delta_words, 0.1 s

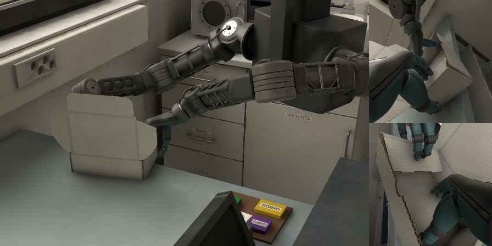R -260 844 1495, 0 100 -3, 46 -2 -89, 96, tips 15 -9 123, 21 106 124, 4 107 125, -12 106 122. L -115 797 1466, -30 90 -33, 95 25 -19, 61, tips 15 -10 125, 24 -87 124, 7 -84 125, -10 -40 66. Base. Camera 859, 0 43 90, 100 1 0

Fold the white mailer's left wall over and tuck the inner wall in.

R right 7 down 22 away 3 tipaway 2 cw 1t506501500i500500500m497502501r500500500 L right 5 down 7 near 4 tipnear 4 cw 1 tipright 3 close 14t500491500i499508501m500504500r500500499 B500500500
